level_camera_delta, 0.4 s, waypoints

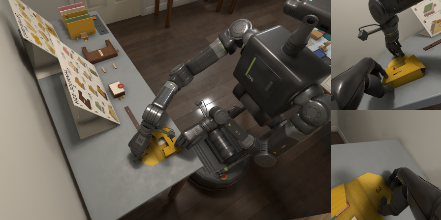R -21 932 357, 4 100 6, -54 7 -84, 23, tips 16 19 106, 17 71 107, 6 44 74, -10 40 66, -21 39 59. L 142 905 398, -42 88 -22, 69 46 56, 8, tips 15 -30 125, 15 -63 126, 6 -44 75, -10 -40 66, -22 -39 60. Base. Camera 1738, 7 84 54, 100 -9 0

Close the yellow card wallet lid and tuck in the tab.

R494510497500500500501t500500500i499503501m500500500r500500500l500500500 L499502499500500500492t501498500i500502500m499500500r499500500l500500500 B500500500
